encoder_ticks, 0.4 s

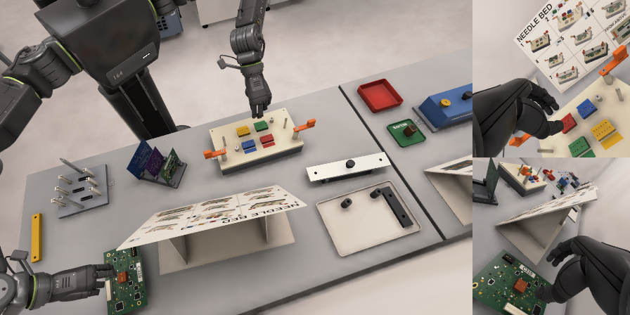R joints 100 61 -113 51 139 -73 -79, 559 -466 158, 0 0 -100, 51 86 0, 43, tips 12 11 104, 20 67 106, 5 67 105, -8 34 56, -18 33 50. L joints 109 50 -110 110 78 -49 37, 540 137 192, 0 0 -100, -86 50 0, 16, tips 13 -25 104, 20 -54 106, 6 -54 105, -8 -34 56, -18 -32 50. Torso joints 737. Base. Camera 848 -222 794, -35 30 -89, 73 68 -7
3191,2746,766,2628,3632,1218,1147,43,12,11,104,20,67,106,5,67,105,-8,34,56,-18,33,50,3293,2612,793,3305,2934,1488,2474,16,13,-25,104,20,-54,106,6,-54,105,-8,-34,56,-18,-32,50,737,0,0,2048

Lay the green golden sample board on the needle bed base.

3072,2710,773,2564,3695,1257,1038,44,13,11,104,20,68,106,5,67,105,-8,34,56,-18,33,50,3293,2612,793,3306,2933,1489,2475,16,13,-25,104,20,-54,106,6,-54,105,-9,-34,55,-17,-32,50,738,0,0,2048
